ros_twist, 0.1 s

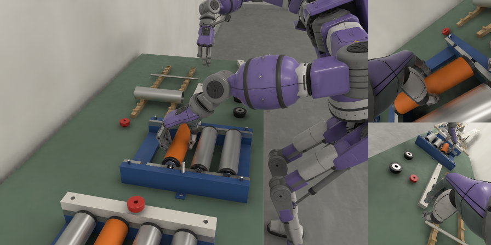R 465 -111 904, 0 -1 -100, 0 100 -1, 18, tips 15 30 124, 24 63 125, 7 63 125, -10 40 66. L 460 441 857, 0 -4 -100, -100 3 0, 42, tips 15 -18 125, 21 -74 125, 3 -75 126, -12 -75 121. Base. Camera 304 1131 1345, 18 -84 -51, -98 -21 1

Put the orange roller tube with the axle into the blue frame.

right_twist: {linear: {x: 0.000, y: 0.000, z: 0.000}, angular: {x: 0.00, y: 0.00, z: 0.00}}
right_gripper: {position: 0.018}
right_thumb: {thumb_x: 0.000, thumb_y: 0.000, thumb_z: 0.000}
right_index: {index_x: 0.000, index_y: 0.000, index_z: 0.000}
right_middle: {middle_x: 0.000, middle_y: 0.000, middle_z: 0.000}
right_ring: {ring_x: 0.000, ring_y: 0.000, ring_z: 0.000}
left_twist: {linear: {x: -0.001, y: 0.001, z: -0.027}, angular: {x: 0.00, y: 0.00, z: 0.00}}
left_gripper: {position: 0.027}
left_thumb: {thumb_x: 0.002, thumb_y: 0.026, thumb_z: 0.005}
left_index: {index_x: 0.006, index_y: -0.013, index_z: 0.004}
left_middle: {middle_x: -0.001, middle_y: -0.011, middle_z: 0.004}
left_ring: {ring_x: 0.000, ring_y: 0.000, ring_z: 0.000}
cmd_vel: {linear: {x: 0.000, y: 0.000}, angular: {z: 0.00}}
